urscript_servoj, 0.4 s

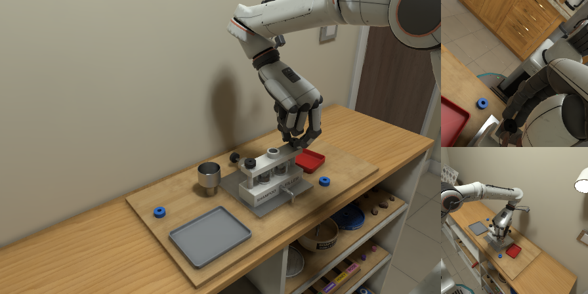R joints 2 31 76 -61 138 114, 557 -66 149, 1 1 -100, -98 -20 -1, 17, tips 22 46 176, 33 84 178, 8 84 177, -14 58 85, -30 57 77. Torso joints 504. Base. Camera 63 507 577, 70 -49 -52, -59 -81 -4
servoj([0.0335, 0.5414, 1.3310, -1.0609, 2.4141, 1.9811])
rq_move(223)
set_thumb([0.022, 0.046, 0.176])
set_index([0.033, 0.084, 0.178])
set_middle([0.008, 0.084, 0.177])
set_ring([-0.014, 0.058, 0.085])
set_little([-0.030, 0.057, 0.077])
set_torso([0.504])
set_base([0.000, 0.000, 0.0000])

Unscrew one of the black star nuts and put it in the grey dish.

servoj([-0.1096, 0.3350, 1.6376, -1.1332, 1.9328, 1.6844])
rq_move(251)
set_thumb([0.023, 0.064, 0.171])
set_index([0.032, 0.077, 0.175])
set_middle([0.008, 0.076, 0.175])
set_ring([-0.014, 0.059, 0.081])
set_little([-0.030, 0.059, 0.073])
set_base([0.000, 0.000, 0.0001])
